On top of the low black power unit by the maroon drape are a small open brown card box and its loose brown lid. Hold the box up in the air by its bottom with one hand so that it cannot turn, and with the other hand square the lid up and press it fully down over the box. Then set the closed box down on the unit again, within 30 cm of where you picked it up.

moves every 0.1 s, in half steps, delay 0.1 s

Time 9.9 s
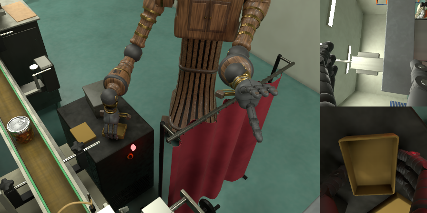C545 R446789491501600500487500401079t500448645i523545647m500544647r477544647e467728574 L569643383507481402511598482126t500576645i523426647m500426647r477426647e588690514

hold
Rt500511500i500494500m500493500r500494500
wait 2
R507478504498506499500 L492488498495504494500
R517452507496512501500 L483476495488508490500
R528426498492516500500 L475464493484514485500
R538408484488516499500 L469458493481518480500
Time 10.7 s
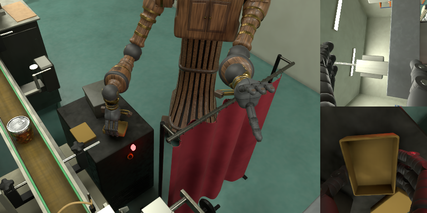C545 R448782492500600498481498402076t500450645i523544647m500544647r477544647e467729576 L566640382502476403515596476126t500576645i523426647m500426647r477426647e588689514

R541402473485516496500 L469456493478518477500
R543404467483516495500 L470458495478518477500
R540406462483514493500 L471462500478518477500
R541406460481514492500 L474462505477518479500
R541406458482514491500 L477468508475516478500
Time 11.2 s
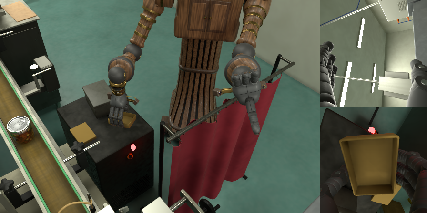C545 R459756483503598482466484407076t500450645i523544647m500544647r477544647e467728574 L557628381479459411529584454126t500576645i523426647m500426647r477426647e592683510

R541406458482514491500 L480470511475516478500
R541408458482516489500 L482474511475516478500
R541408458483516487500 L485476514473516478500
R540408457483514487500 L489480518473514478500
R538408457481514486500 L492486521475514478500
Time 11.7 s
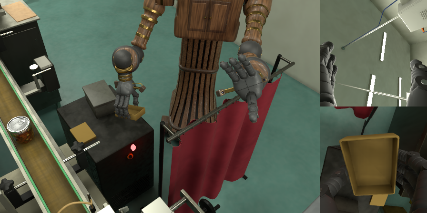C545 R471730471509593465451474417076t500450645i523544647m500544647r477544647e470725563 L552621384457446428537563431126t500576645i523426647m500426647r477426647e597678506

R540408455484514483500 L495490524475514478500
R540408457487514482500 L499494525473514478500
R540408455487514480500 L502498528473514479500
R540408455487514480500 L506502529473514479500
R542408456490514478500 L507508531473514479500
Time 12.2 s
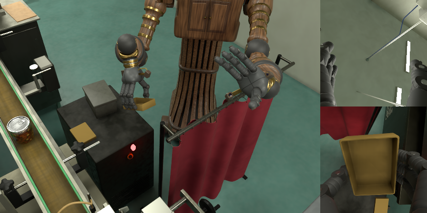C545 R482705459519585451436473428076t500450645i523544647m500544647r477544647e475717549 L551619392438441448537536414126t500576645i523426647m500426647r477426647e603674504

R544410457492514477500 L511510532473514479500
R546410455495512476500 L517516534473514478500
R546412455497512474500 L521520535473514478500
R551414454502512473500 L524528538473514479500
R553416455503510474500 L530530540475514480500
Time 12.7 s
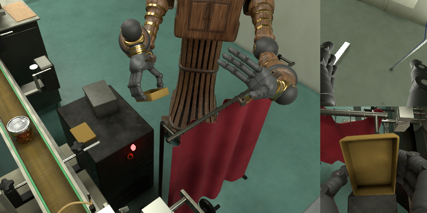C545 R495681446531577445423486438076t500450645i523544647m500544647r477544647e483704533 L554624401421446472530506405126t500576645i523426647m500426647r477426647e610671502

R559416457505508474500 L534536541475516480500
R562420458508508473500 L540540543473518479500
R568424459512510474500 L543544544475518480500
R572428461516510475500 L547546545475518478500
R579430465519508476500 L550546544478516481500
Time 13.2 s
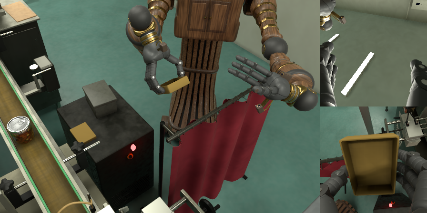C545 R512659434544573448417512445076t500450645i523544647m500544647r477544647e492684520 L564635413409459496514478403126t500576645i523426647m500426647r477426647e619670501

R584436468523506478500 L547540539482514484500
R591444473527508479500 L535534531487512488500
R596452478528510481500 L525522522490510491500
R600458486530512484500 L511512512
R599462489529514486500 L505500506
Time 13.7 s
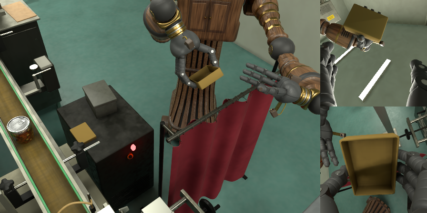C545 R537644427555575463418540459076t500450645i523544647m500544647r477544647e504659514 L574645421405470511500465406126t500576645i523426647m500426647r477426647e626670501

R591466495527514487500
R578470498522514490500
R557474498512512493500
R538478499506510495500
R517488499
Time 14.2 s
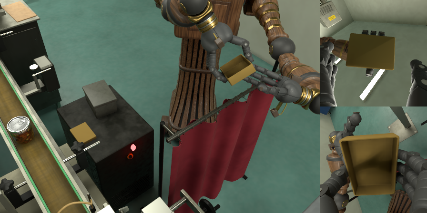C545 R558636426558576472419554478076t500450645i523544647m500544647r477544647e514636515 L574645422405470511500465406126t500576645i523426647m500426647r477426647e626670501

hold
hold
hold
hold
hold
R499496502 L499498502
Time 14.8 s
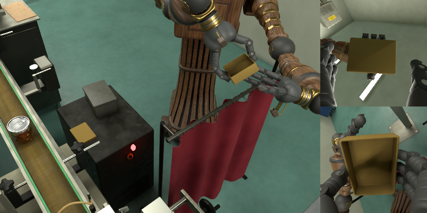C545 R560635426559576471419555479076t500450645i523544647m500544647r477544647e515634516 L574645422405470511500465406126t500576645i523426647m500426647r477426647e626670501

hold
L499498502
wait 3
Lr500498499
Lr500491496
Lr500483491
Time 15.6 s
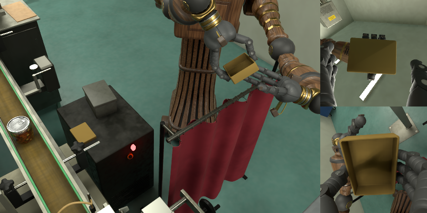C545 R560635426559576471419555479076t500450645i523544647m500544647r477544647e515634516 L574645422405470511500465406126t500576645i523426647m500426647r477426646e626670501

Lr500481489
Lr500480487
Lr500485490
hold
hold
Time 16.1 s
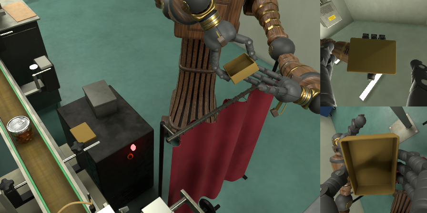C545 R560635426559576471419555479076t500450645i523544647m500544647r477544647e515634516 L574645422405470511500465406126t500576645i523426647m500426647r477401632e626670501

Lr500499499
L498496501499500502500
L491492504499502504500r500498498
L482490505500504508500
L477486506500504513500
L477486506500504513500t500497500i500501500m500501500
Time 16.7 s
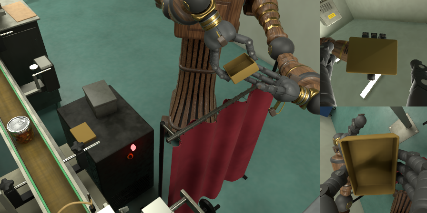C545 R560635426559576471419555479076t500450645i523544647m500544647r477544647e515634516 L572643422406467513500464407126t500576645i523426647m500426647r477399631e625670501

L481484507500504513500t500491504i500508503m500508503r500500499
L486482506501502511500t500497500i500503500m500503500r500498498
L488486507t500492503i500506502m500506502r500499499
L492488506499500502500t500480504i500515503m500515503r500500499
Lt500499500i500501500m500501500r500497497
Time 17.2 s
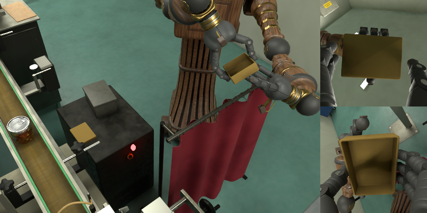C545 R560635426559576471419555479076t500450645i523544647m500544647r477544647e515634516 L568639424410458515501465406121t500570647i523431648m500431648r477401632e621671501

Lt500490502i500508502m500508502r500499499
L500500500t500489501i500508501m500510502r500501501
Li500509501r500504503
Lt500491500m500509501r500505504
L498498501500502500500t500496499i500498498m500506500r500505504
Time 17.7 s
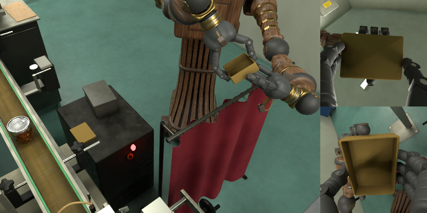C545 R560635426559576471419555479076t500450645i523544647m500544647r477544647e515634516 L567639424410458515501465406106t500560649i523444650m500436649r477404635e621671501

L495494503t500499499i500493498m500504500r500505504
L494494505t500494500i500496499m500510501r500503502
Lt500492501i500501500m500511501
R502500501 Lt500488501i500508500m500513501
Lr500499499
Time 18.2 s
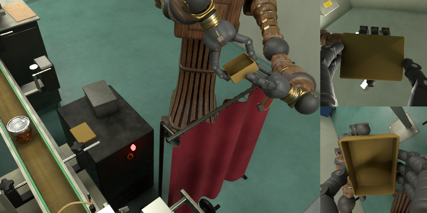C545 R559635426559576471419555479076t500450645i523544647m500544647r477544647e515634516 L566638424410458516500465406107t500561647i523441649m500437648r477412641e621671501

Lt500487500m500513501
Lt500486500m500515501
Li500503500r500497498
Rt500505500i500497500m500497500r500497500
Rt500501500i500499500m500499500r500499500
Rt500499500i500502500m500502500r500502500
Rt500497500i500503500m500503500r500503500
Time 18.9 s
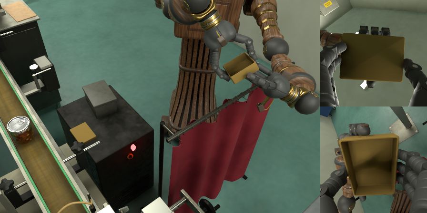C545 R560635426558576471419555479078t500449645i523544647m500544647r477544647e515634516 L566638424410458516500465406105t500560646i523446648m500437647r477414642e620671501

Rt500496500i500504500m500504500r500504500
Rt500493500i500508500m500508500r500509500
Rt500495500
Rt500498500
Rt500501500r500502500
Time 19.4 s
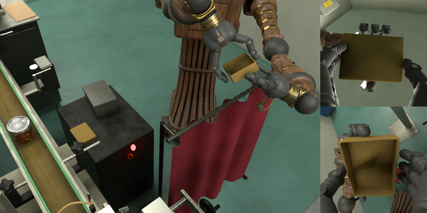C545 R560635426559576471419555479091t500443645i523552647m500552647r477553647e515634516 L566638424411458516500465406105t500559646i523446648m500437647r477414642e620671501

hold
Rm500501500
hold
R495492503t500492500i500508500m500508500r500508500
R488482507i500509500m500509500
R482474511m500507500
R480474511
R485480508
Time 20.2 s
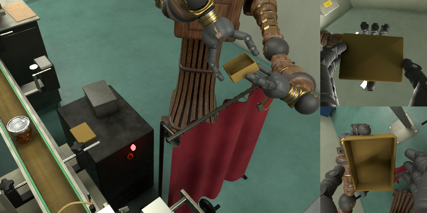C545 R557632427559576471419555479105t500438645i523561647m500561647r477561647e514633516 L566638424411458516500465406105t500559646i523446648m500437647r477414642e620671501

hold
hold
hold
hold
R480510505
